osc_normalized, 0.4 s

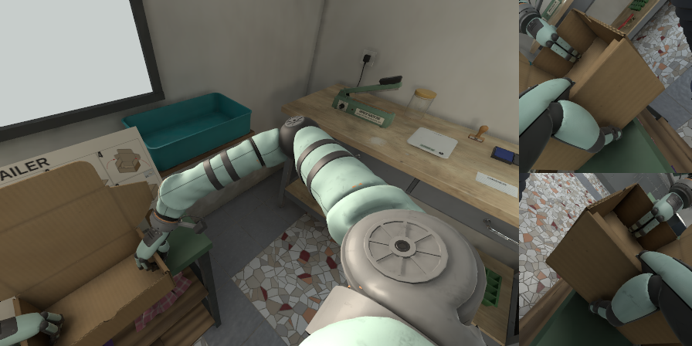R 435 -90 878, 0 -1 -100, 0 100 -1, 3, tips 13 31 103, 18 46 104, 5 47 104. L 434 134 875, -1 0 -100, -1 100 0, 3, tips 13 -31 103, 18 -47 104, 3 -48 104. Base. Head -45 38. Camera 99 -59 1419, 50 -56 -66, -70 -71 6

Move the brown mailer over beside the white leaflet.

[0.050, -0.021, -0.034, 0.000, 0.000, 0.000, 1.00, 0.002, -0.003, 0.009, -0.001, -0.007, -0.005, 0.000, 0.000, 0.000, 0.058, -0.016, -0.028, 0.008, 0.002, -0.012, 1.00, 0.000, 0.000, 0.000, 0.000, 0.000, 0.000, 0.001, 0.006, -0.006, 0.000, 0.000, 0.000, 0.000, 0.000]
